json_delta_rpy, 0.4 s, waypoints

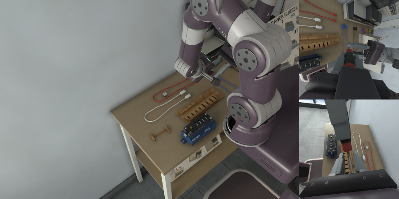R 376 -22 217, 21 71 -68, 96 0 29, 29. L 363 30 262, 21 -71 -67, -23 -70 67, 30. Base. Camera -156 618 940, 60 -34 -73, -59 -80 -11

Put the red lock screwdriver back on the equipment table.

{"right": {"position": {"x": 1.2, "y": 0.0, "z": 0.1}, "rotation": {"roll": 0.0, "pitch": 0.1, "yaw": 0.0}, "grip": 0.00}, "left": {"position": {"x": 0.4, "y": 0.1, "z": 0.0}, "rotation": {"roll": -0.1, "pitch": 0.0, "yaw": 0.0}, "grip": 0.00}}
